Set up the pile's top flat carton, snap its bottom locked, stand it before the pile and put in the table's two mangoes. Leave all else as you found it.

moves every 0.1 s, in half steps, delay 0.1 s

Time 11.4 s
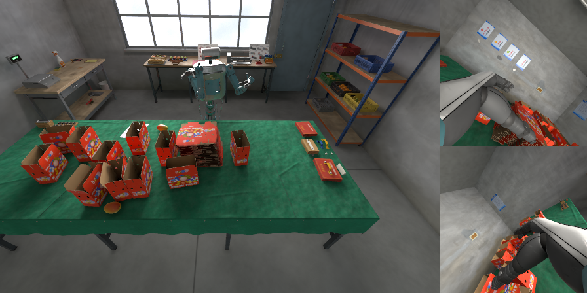C542 R428675691506515401400497493096t515488623i521606624m504606625e450742731 L564706720412504453454514588096t515512623i521394624m504394625e570763805

hold
B503500495
B511501483
B522503467
B532504452
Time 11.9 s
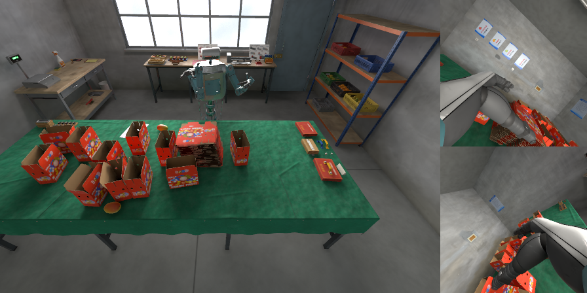C542 R424675691503515401400497497096t515488623i521606624m504606625e448742730 L561706715410504456457515589096t515512623i521394624m504394625e570763802

B539504441
B543504435
B544503433
B542503436
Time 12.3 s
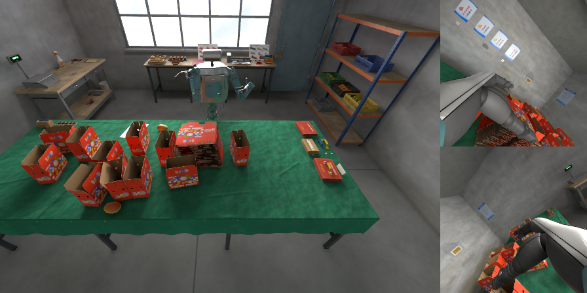C542 R408675685485515402401497515096t515488623i521606624m504606625e440742721 L548706683404504473474514596096t515512623i521394624m504394625e572763770

B537503443
B530503454
B520502468
B509501485
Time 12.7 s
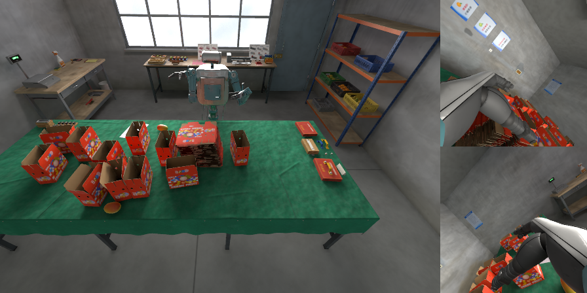C542 R393676683469515406405497531096t515488623i521606624m504606625e429742713 L530706658401504490490514599096t515512623i521394624m504394625e568763738

hold
hold
hold
hold
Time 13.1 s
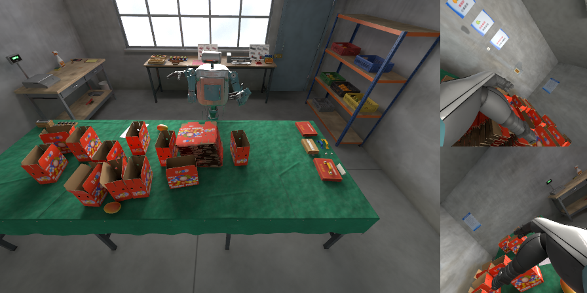C542 R392675684468515407405497532096t515488623i521606624m504606625e428742712 L529706658401504491491514599096t515512623i521394624m504394625e567763734

hold
hold
hold
R501506498e525508502 L500508500e510504504
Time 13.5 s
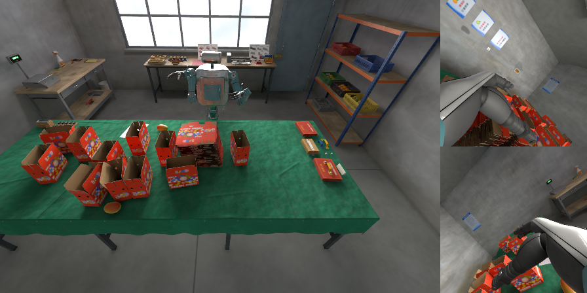C542 R392675684468515407405497532096t515488623i521606624m504606625e428742712 L529706657401504491491514599096t515512623i521394624m504394625e567763734

R499520497e561522505 L499522497e525516506
R501538498e583536507 L501538498e532530509
R501550498e584544510 L501550498e533540511
R499556497e575544512 L501556498e530544512
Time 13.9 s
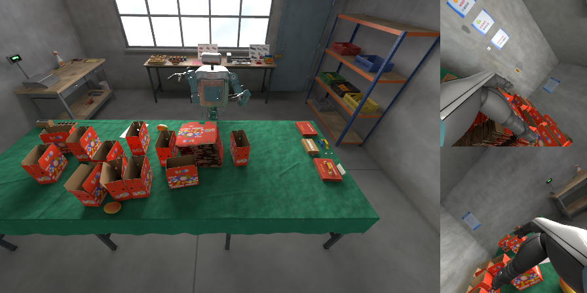C542 R392681683468516407405497532096t515488623i521606624m504606625e438746713 L529712657401504491491514599096t515512623i521394624m504394625e571766735

R498550499e560538507 L498550499e526542507
R500542500e545532500 L500542500e522540502
R500542500e528534494 L500540500e522538502
R501540503e512536489 L499540502e527536503
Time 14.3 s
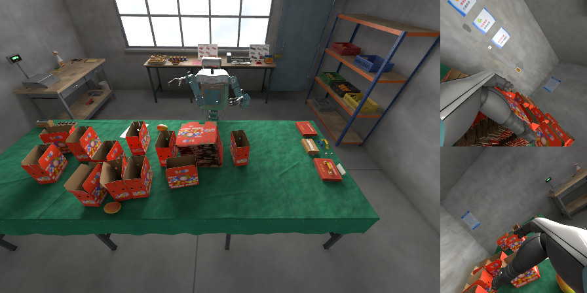C542 R392692683468515407405497532096t515488623i521606624m504606625e451755715 L529722657401504491491514599096t515512623i521394624m504394625e577775737

R501530503e502528478 L501530503e532530499
R501514503e498512480 L501514503e527516498
R501502503 L499502502e517502499
hold
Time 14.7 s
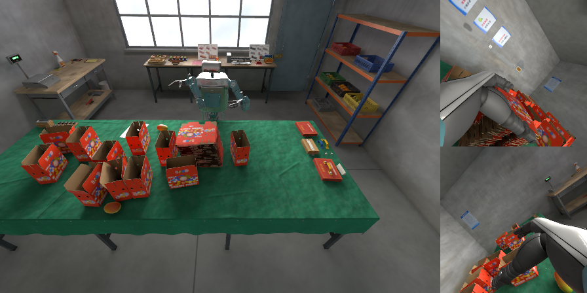C542 R392697683468515407405497532096t515488623i521606624m504606625e453760711 L529727657401504491491514599096t515512623i521394624m504394625e583781737

hold
hold
L501502498
R507500485501496506500e486510500 L501502494506498501500t500496501i500504501m500504500
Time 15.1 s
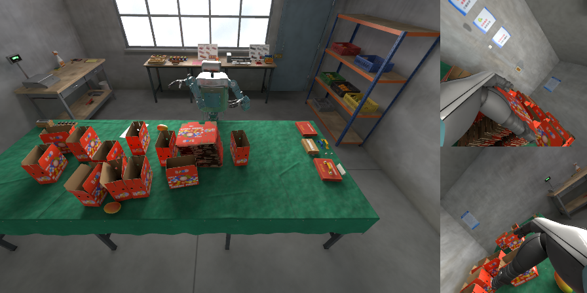C542 R392697683468515407405497532096t515488623i521606624m504606625e452760711 L528727657401504491491514599096t515512623i521394624m504394625e584781737

R528496451505486515500e452530498 L502508478517494506500t500490501i500510501m500510500
R544492422507478526500e418538496 L500514462528490508500t500489501i500513501m500512500
R550492409510474530500e403534493 L499516457534488510500t500487500i500512500m500512500
R551494407510472530500e399520491 L499514457534488510500t500488500i500511500m500512500
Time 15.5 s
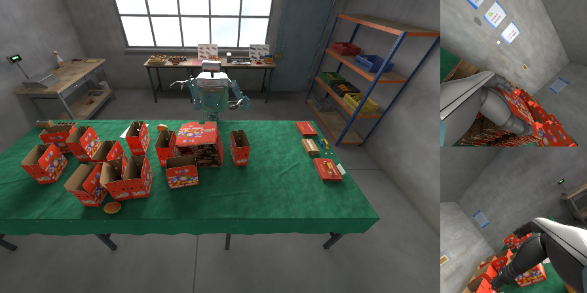C542 R398695672476515404404484522096t515488623i521606624m504606625e443765710 L529729652401502486486499599081t515501624i521407626m504405625e584780735

R553492408510472530500e399506491 L500514458534488510500t500488500i500511500m500512500
R553492408510472530500e400492490 L500516458534488510500t500487500i500511500m500512500
R553494408509472531500e402480491 L499516460534488510500t500494500i500506500
R556498410509472531500e407472491 L497518463534488510500t500494500i500503500m500502500
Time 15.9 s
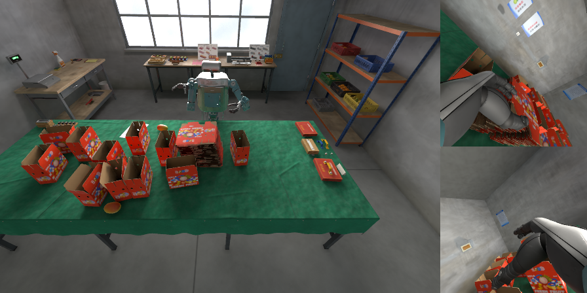C542 R410694653490519402407462502096t515488623i521606624m504606625e423766708 L529732642402499478479474594051t515486625i521421626m504420625e583777730

R560506412510472530500e423470494 L498518466534488510500t500501500i500501500m500501500
R562514416510470530500e452478498 L497518467534488510500t500497500i500504500m500504500
R565520418509470531500 L499520468531488510500t500495499i500504499m500502499
R569524420510470532500 L496522472531488510500t501482497i500512498m500506499
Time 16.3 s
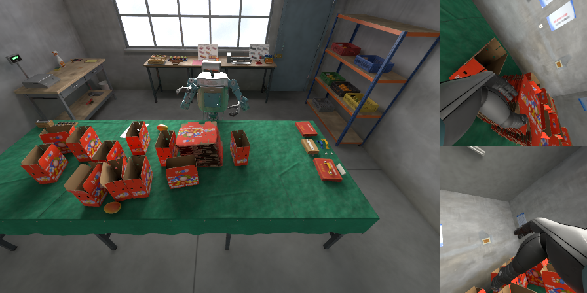C542 R423696634505525403420443481096t515488623i521606624m504606625e408761707 L528736635405498469475450583045t515484624i521424626m504423625e580774724

R568526422510470532500 L497524475534490510500t500498500i500501500m500502500
R567526424509470531500 L496524476534490510500
R569528423509470531500e495474490 L496524476534488510500
R568532425509470531500e495470485 L495524478534488510500
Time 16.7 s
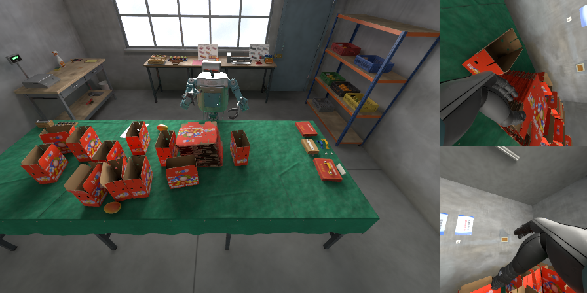C542 R437703618517535408440429462096t515488623i521606624m504606625e407758706 L528741629408499462473429566037t515479624i521427625m504426625e577771719

R567540431509470534500e497472486 L494524480534488510500
R565550434509470534500e500472488 L492524483534488510500t500501500
R564556439509470534500 L492522486532488509500
R565562442509470534500 L493522489532490509500
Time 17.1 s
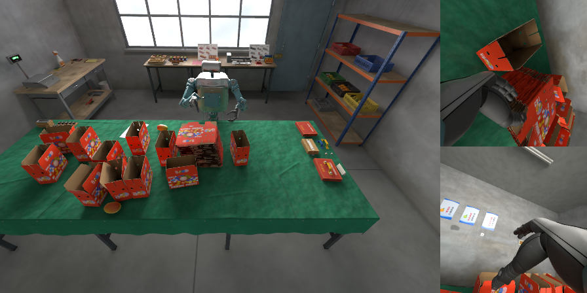C542 R451713604525547415468421447096t515488623i521606624m504606625e407752703 L526746625411503454474414544040t515480624i521426625m504426625e574768714

R565564442510468532500 L492526490534490510500
R564562443510470532500 L490524489534488510500
R560562450510472530500 L489524491534488510500
R547562459506476525500 L489524491534488510500
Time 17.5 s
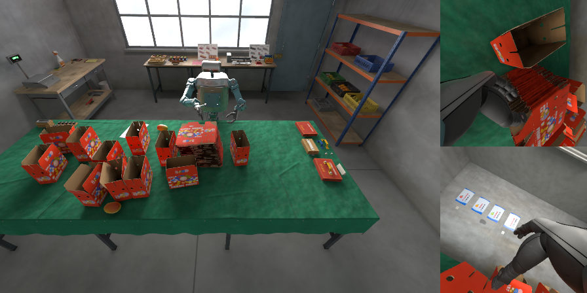C542 R465727592529560425500422437096t515488623i521606624m504606625e410744699 L525751622415509449478404519040t515481624i521426625m504426625e570765710

R530562471504484517500 L488524493534490510500
R516556486 L490520494528490508500
R507532497501498503500 L495510497516494505500
hold
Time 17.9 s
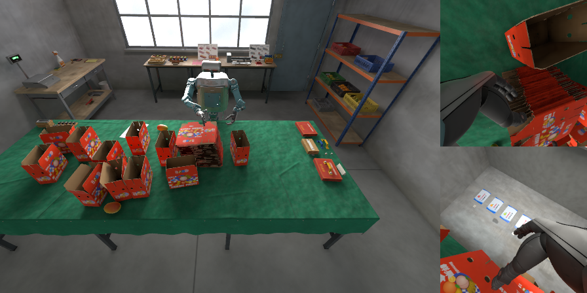C542 R470740587530565430513425436096t515488623i521606624m504606625e416740698 L523756620418515445484401496040t515481624i521426625m504426625e566762707

hold
hold
R499524497
R500548496499500502500
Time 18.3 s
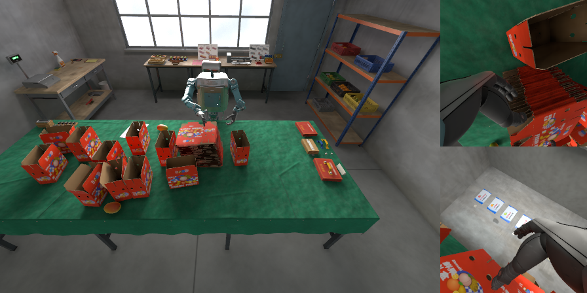C542 R470740587530565430514424436096t515488623i521606624m504606625e416740698 L523756620418516445484401495040t515481624i521426625m504426625e566762706

R500554496
R504542498
R514526504
R529514511
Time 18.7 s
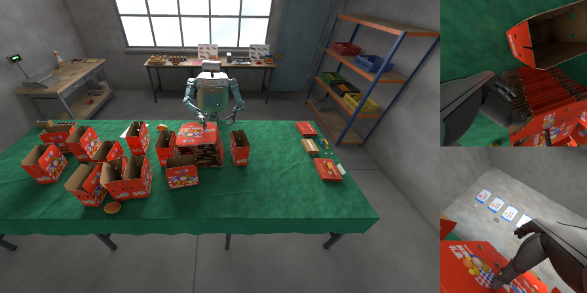C542 R471749587529565430514424436096t514489623i521606624m504606625e419745699 L523756621418516445484401495040t515481624i521426625m504426625e566762706

R539510513
R544508513t504496499
R545504514t506494499
R543502515t506493498e521510504
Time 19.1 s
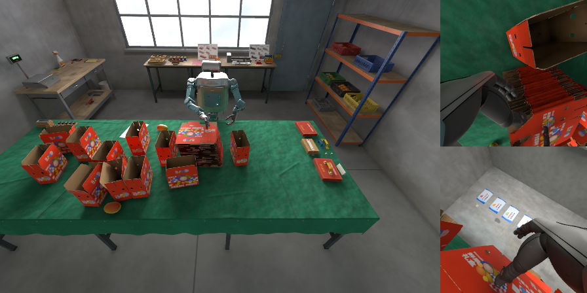C542 R478749589529565430515424436096t512493624i521606624m504606625e422748699 L523756621418516445484401495040t515481624i521426625m504426625e566762706

R543502515t506492498
R543502515498500499500t506493498
R544502516t505493498
R540502516
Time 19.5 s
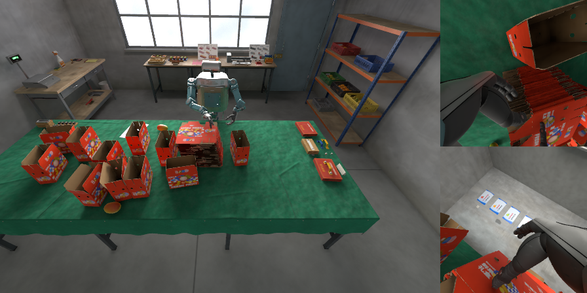C542 R487749593529565430515424437096t516489623i521606624m504606625e427749700 L523756621418516445484401495040t515481624i521426625m504426625e566762706

R527502510
hold
hold
Rt501496499
Rt501497499
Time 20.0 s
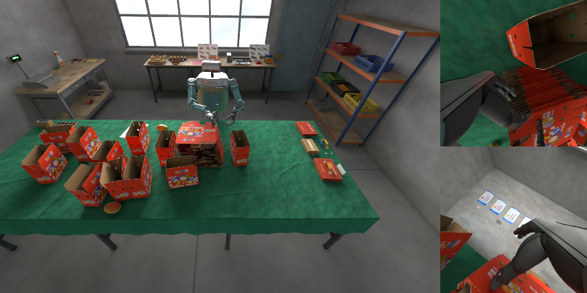C542 R491748594529564429515424437096t517487623i521606624m504606625e430750700 L523756621418516445484401495040t515481624i521426625m504426625e566762706

R486496496501500503500t500497499
R456484491498502511500
R429480486497504512500
R416488480t498498499
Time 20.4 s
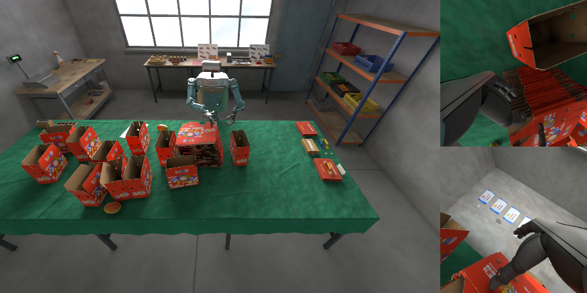C542 R485746593526565429518424437096t518485622i521606624m504606625e427749700 L523756621418516445484401495040t515481624i521426625m504426625e566762706

R413496481501500503500t498502501
R411500480t498504501
R411500480
R414502479
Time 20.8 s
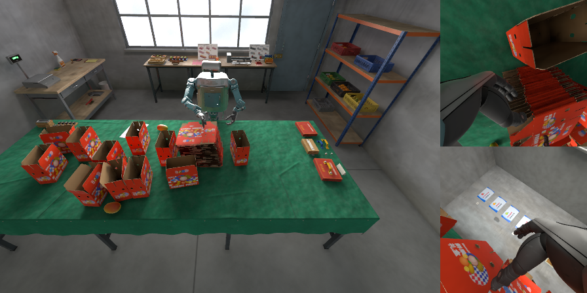C542 R466745589524566429519425437096t516487623i521606624m504606625e415746699 L523756621418516445484401495040t515481624i521426625m504426625e566762706

R427510485
R449524491
R472534496
R489532498
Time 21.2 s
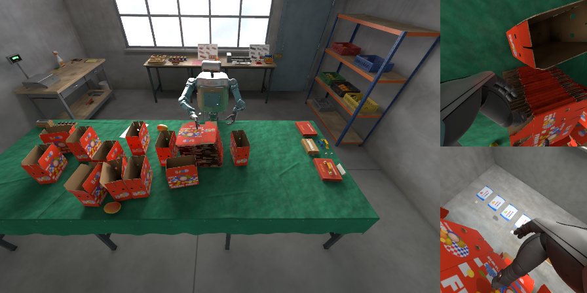C542 R453749586524566429519425437096t515488623i521606624m504606625e406744700 L523756621418516445484401495040t515481624i521426625m504426625e566762706

R497522501
hold
hold
R500512496t500496499
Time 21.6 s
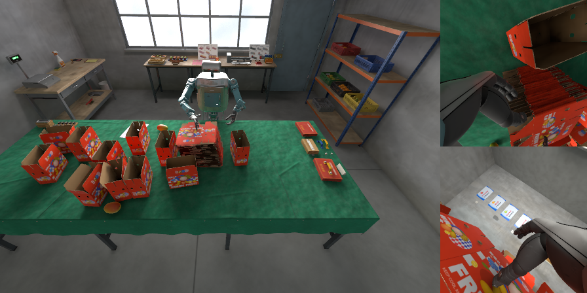C542 R452751587525566429519425437096t515491624i521606624m504606625e406746701 L523756621418516445484401496040t515481624i521426625m504426625e566762706

hold
Rt500495498
Rt501499500i500501500
Rt523515502i501507497m500505499
Rt551542494i503523487m500517497
Rt559569475i504532478m500532489
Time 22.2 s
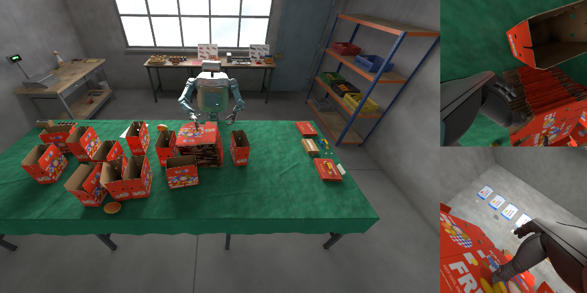C542 R452752587524566429519425436095t528499626i522609623m504610625e405745701 L523756621418516445484401495040t515481624i521426625m504426625e566762706

Rt530584456i504528478m500533484
Rt492573457i503517485m500527481
Rm500514489
Rt487518488i501505495m500508493
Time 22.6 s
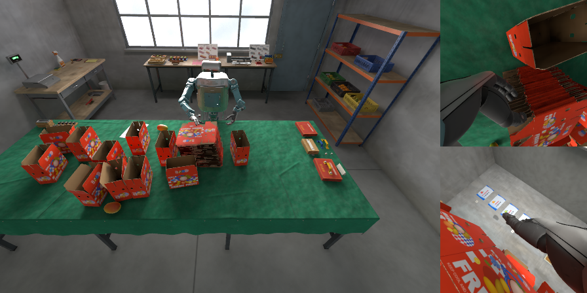C542 R452753586524566429519425437036t570592581i526638604m504649607e406746701 L523756621418516445484401495040t515481624i521426625m504426625e566762706

Rt493506497i500502498
R497502508504500500500t494503500e483490501
R484512530523500505500t495502500i500501499m501501499e452472505
R472524553540500508500m501500500e432458511
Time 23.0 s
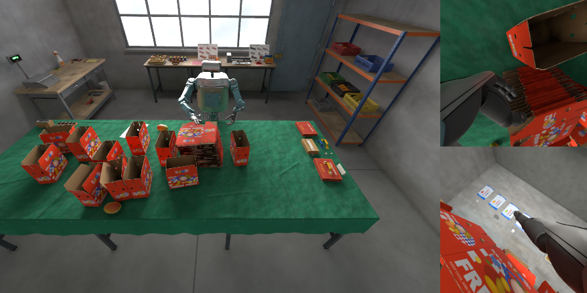C542 R452753588524568431519427435029t558603575i526640601m504654602e405746701 L523756620418516445484401495040t515481624i521426625m504426625e566762706

R466532566549500509500t499501499
R467534567550498510500i500501499m500499500
R469534565550498510500
R470534564550498510500
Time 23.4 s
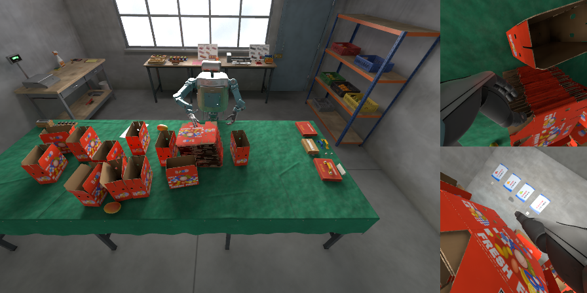C542 R445761602518589458524454414028t556604574i526642600m505653603e392737704 L523756621418516445484401495040t515481624i521426625m504426625e566762706

R471534562549500509500i500501499
R477534552541500507500
R486534529526500504500
R500530512i500500499
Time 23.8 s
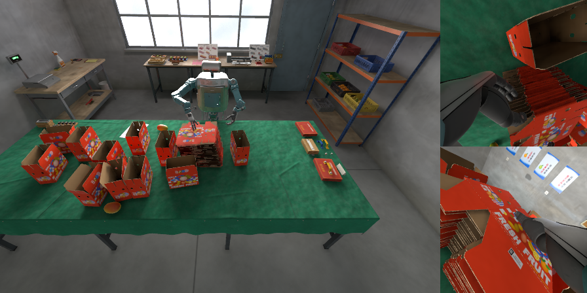C542 R439768615513598487526484405029t556604574i526642599m505653602e388733705 L523756621418516445484401495040t515481624i521426625m504426625e566762706

R519520507
R531508510
R539500513
R541500514m500500501
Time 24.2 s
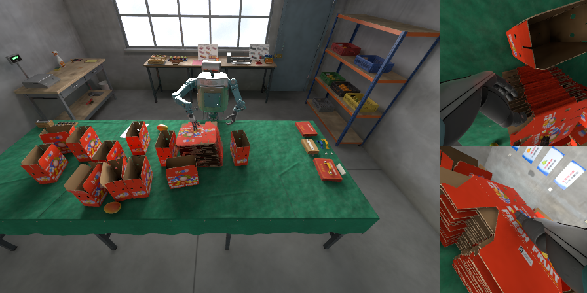C542 R443771617512599489526486404028t556604574i526641600m504653601e389735705 L523756621418516445484401495040t515481624i521426625m504426625e566762706

R543500515i502503496
R543500515e515494491
R543498515i502503496e515492491
R541498514i502503495m501498502e518496490
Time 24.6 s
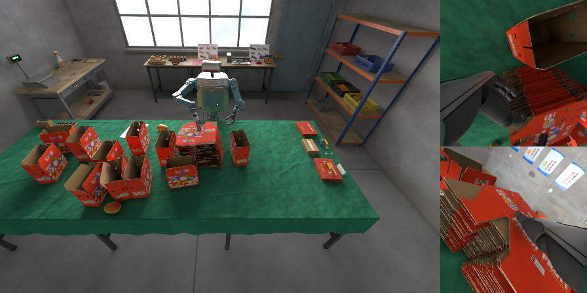C542 R452771620513599488525486404029t556604574i526642599m504655601e391734704 L523756621418516445484401495040t515481624i521426625m504426625e566762706

R541498514i502503495e521500489
R538498512i502503495e517498492
R522500507i501503494
Ri500502497
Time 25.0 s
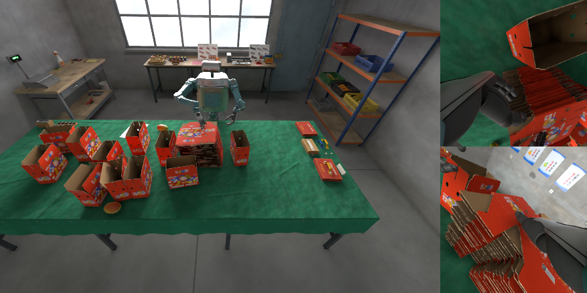C542 R459770622512599488525486404029t556604574i528643598m503654601e394734702 L523756621418516445484401495040t515481624i521426625m504426625e566762706

Ri499502498m502497503
hold
hold
R475498491i500502497m503497503
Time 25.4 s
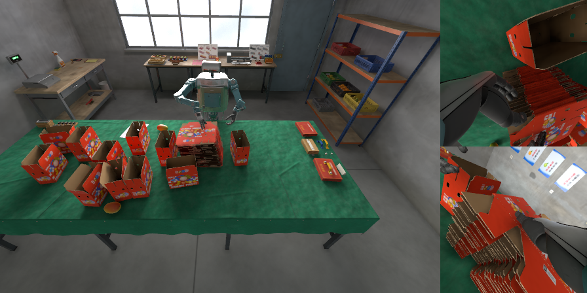C542 R460770622512599488525486404030t556604574i527644597m503654601e395734702 L523756621418516445484401495040t515481624i521426625m504426625e566762706

R440492479m503497504
R412496471m501497504
R406504469m499500501
R430516480i500502498m498502498
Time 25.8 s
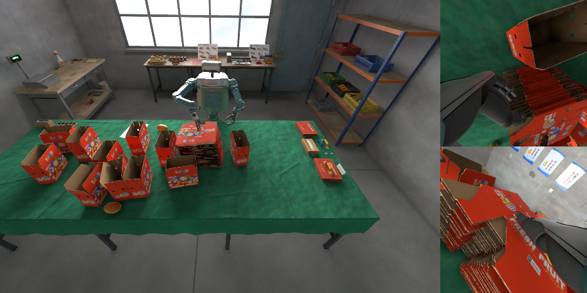C542 R447770618512599489526486404028t556604574i527644597m506651605e391733704 L523756620418516445484401495040t515481624i521426625m504426625e566762706

R464524489
R487522494i500502497
Ri500500499m499500500
R498508499i500499501m498499501
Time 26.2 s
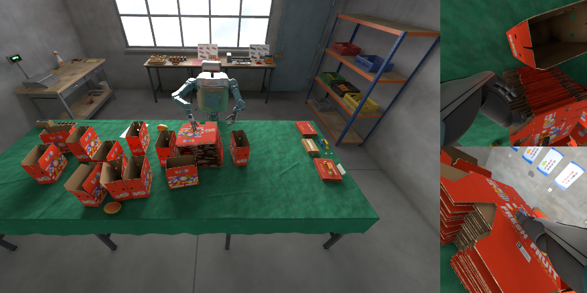C542 R440773616513598488526485405031t556604574i527645595m506655600e388735705 L523756621418516445484401495040t515481624i521426625m504426625e566762706

Ri500498502
Rm497498503
R503506502m497496504
R517506506m497496505
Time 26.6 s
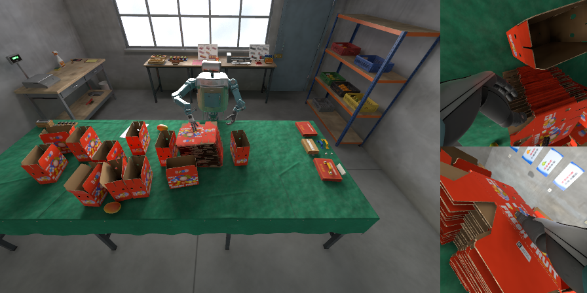C542 R439773616513598488526485405031t556604574i527644596m505656599e388736706 L523756621418516445484401495040t515481624i521426625m504426625e566762706

R531506510m498495505
R541504514e514494492
R546504517i500499501e515492491
R548502518m503495506
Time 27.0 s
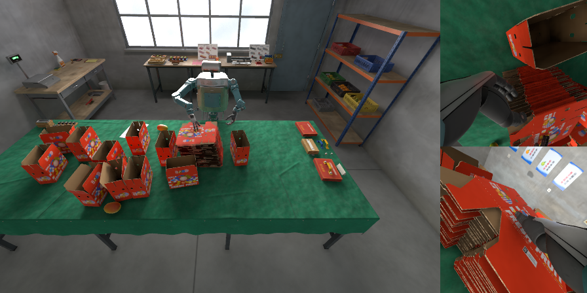C542 R445773618513598487525484404030t556604574i526644596m500655599e389735705 L523756621418516445484401495040t515481624i521426625m504426625e566762706

R546504517
R548504518i501499502m504495506
R548504518m505494507
R548504518
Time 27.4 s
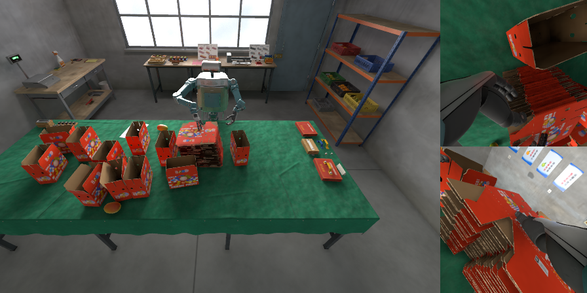C542 R454772621513598487525484404030t556604574i526644597m500655599e391735704 L523756621418516445484401495040t515481624i521426625m504426625e566762706

R544504516i501499501m506494507
R529506511m507493508
Rm507493508
Rm508493508
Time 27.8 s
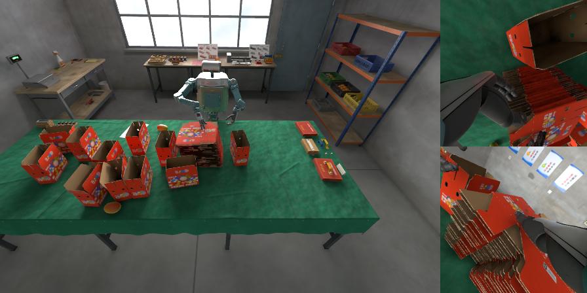C542 R459771623513598487524484404030t556604574i527643597m502655600e394735702 L523756621418516445484401495040t515481624i521426625m504426625e566762706

Rm508492509
hold
R494490499506506499500m507491509
R471466489508518495500m506491509
R450462483509524489500i500500499m503492508
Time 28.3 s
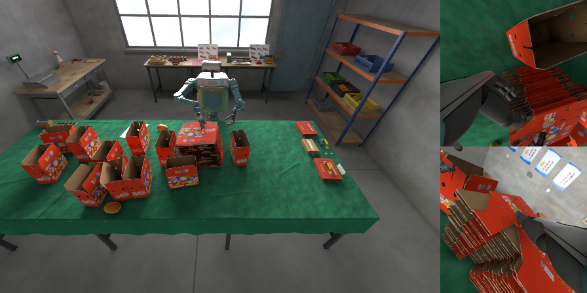C542 R458770622514598487520485403028t556604574i527643597m509651604e394735702 L523756621418516445484401495040t515481624i521426625m504426625e566762706

R436476481506524483500m498501500
R431490483504524479500m496506495e465500518
R431496483505526477500m495506494e464502520
R431498483506526475500e466504521
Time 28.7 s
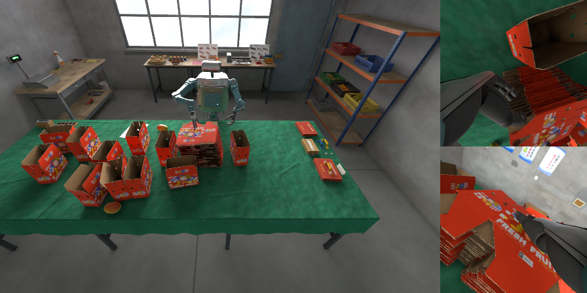C542 R445765618524596488501488401028t556604574i527643597m507651605e389733704 L523756620418516445484401495040t515481624i521426625m504426625e566762706

R431500483506524475500m498502498
R429496481503524476500
R430496484503526476500
R430502484505524477500m500501498
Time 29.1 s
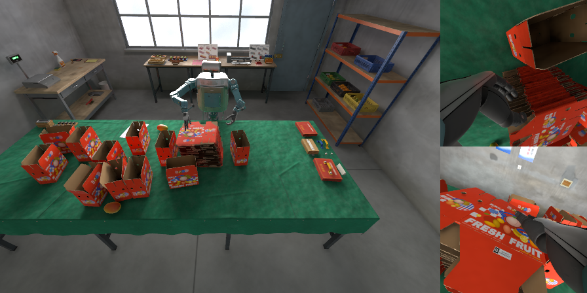C542 R431764614539591486481493402029t556604574i527643596m504654602e383734708 L523756621418516445484401495040t515481624i521426625m504426625e566762706

R430508484504522479500
R440518486502516485500
R453530492m500501498
R474536496i499500500m500502497
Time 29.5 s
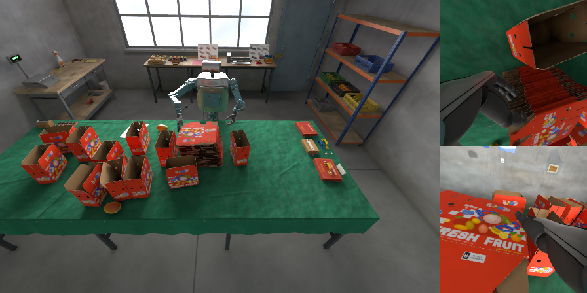C542 R418766611548586482467499406028t556604574i527643596m504652604e379737711 L523756621418516445484401495040t515481624i521426625m504426625e566762706

R492538497500502500500
R508524498m500503497
R519510500
R531498500m500503496
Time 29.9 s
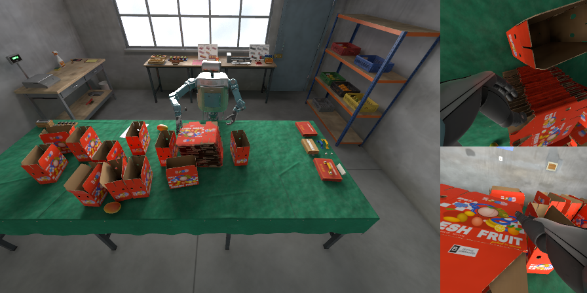C542 R417773611548586482466499406029t556604574i526643596m504653603e379740712 L523756620418516445484401495040t515481624i521426625m504426625e566762706

R542496500
R549494500e515494488
R551496501m501500500e515494488
R551496501m501499501e516496489
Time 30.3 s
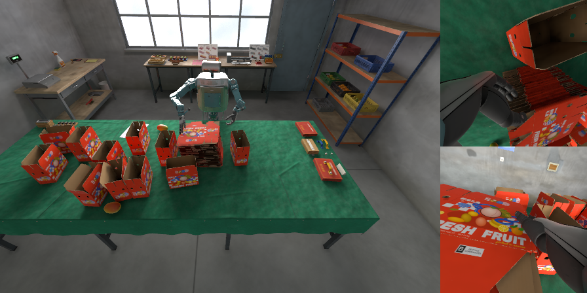C542 R425772611548586481466499406030t556604574i526643596m504655600e381740710 L523756620418516445484401495040t515481624i521426625m504426625e566762706

R548496502
R548494502
R548496502m501498502
R535498501
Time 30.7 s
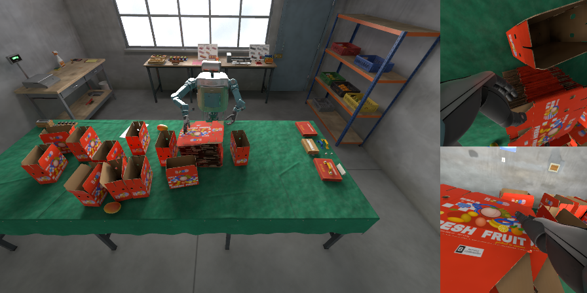C542 R436771611548586481466499406030t556604574i526643596m504654601e385739708 L523756621418516445484401495040t515481624i521426625m504426625e566762706

Rm501498502
R503500499
hold
hold
hold
